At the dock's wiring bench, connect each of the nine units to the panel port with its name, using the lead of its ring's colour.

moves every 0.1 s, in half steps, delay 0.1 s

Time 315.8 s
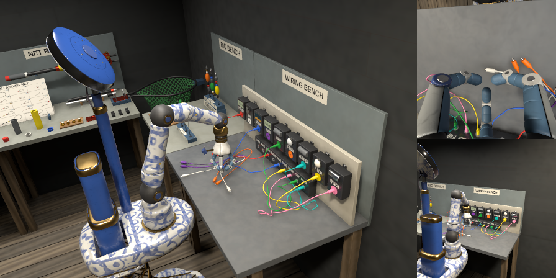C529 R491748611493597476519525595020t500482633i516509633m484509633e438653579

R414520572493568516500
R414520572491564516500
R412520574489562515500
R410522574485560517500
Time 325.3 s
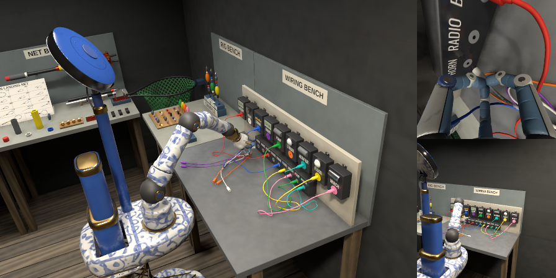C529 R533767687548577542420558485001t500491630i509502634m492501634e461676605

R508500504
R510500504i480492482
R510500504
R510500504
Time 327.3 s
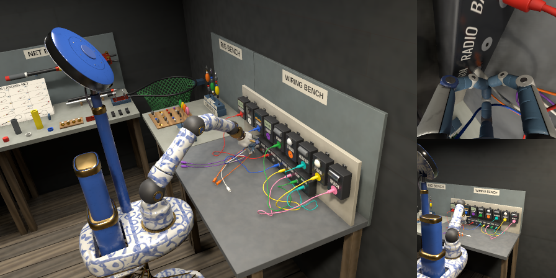C529 R539767689548577542420558485000t500494629i509504634m492503634e466680605

hold
Rm523489481
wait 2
R502500500
R498500498
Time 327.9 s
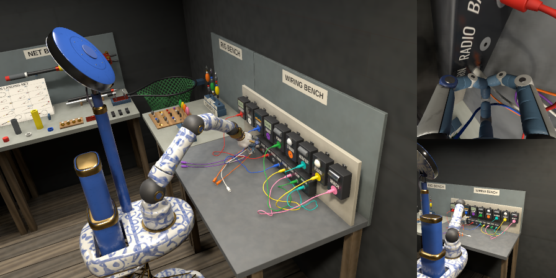C529 R539767689548577542420558485000t500494630i509504634m492503634e465680605

R496500498t500508494
R494500498
R494500498m523490480
R494500498t500510493
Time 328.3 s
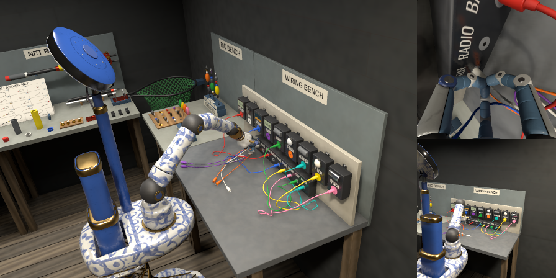C529 R538767689548577542420558485000t500492630i508502634m492501635e465679605

R494500498i479491481
hold
Rm524490479
hold
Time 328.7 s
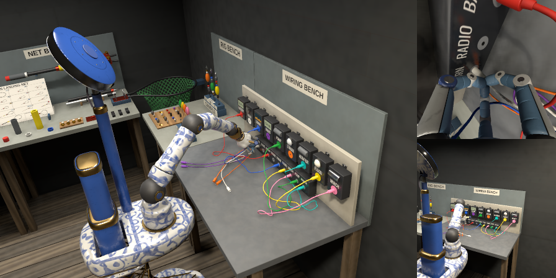C529 R538767688548577542420558485000t500492631i508501634m492501635e465679605

hold
Rt500511492
hold
hold
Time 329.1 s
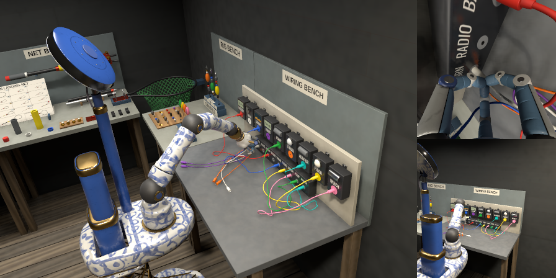C529 R538767688548577542420558485001t500492631i508501634m492500635e464679605

hold
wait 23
Ri479491481
hold
hold
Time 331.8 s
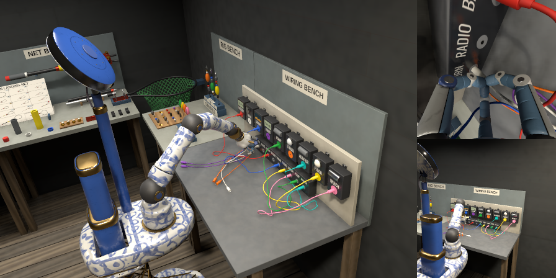C529 R537767688548577542420558485001t500492632i508501634m492500635e464679605

hold
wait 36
Ri480491482m523490480
Rt500505495i487496488m514495487
Rt500496499i500503495m501503494
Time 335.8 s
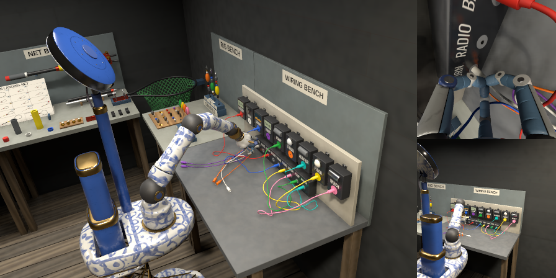C529 R537767688548577542420558485001t500492632i508502634m492500635e464679605

Rt500491501i507507498m493508497
Rt500491502i508508499m492509498
Ri509508501m491509500
Ri504503501m496504501
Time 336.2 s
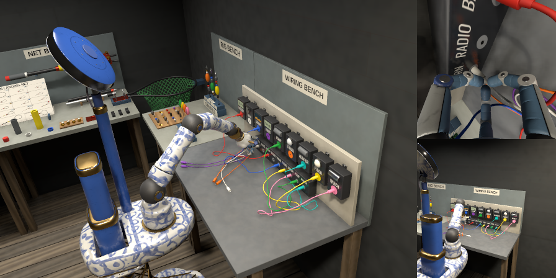C529 R537767688548577542420558485016t500484632i514508632m486507632e464679605

Rm499501501
hold
Rt500499500i499499500
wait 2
R498496498
